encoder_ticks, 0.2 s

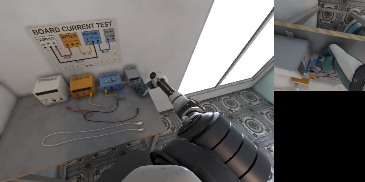R joints 13 41 69 83 -62 120, 525 -424 36, 79 60 -8, -12 3 -99, 0, tips 15 38 125, 16 57 126, 7 45 63, -10 43 55, -22 42 51. Torso joints 435. Base. Head -40 49. Camera 53 -56 685, 50 -42 -75, -64 -77 0
2198,2512,2838,2995,1339,3414,0,15,38,125,16,57,126,7,45,63,-10,43,55,-22,42,51,435,0,0,2048,1592,2601

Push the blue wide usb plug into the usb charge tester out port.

2225,2503,2809,2980,1326,3405,0,18,56,119,19,40,120,6,44,63,-10,43,56,-21,41,51,435,0,0,2048,1593,2601
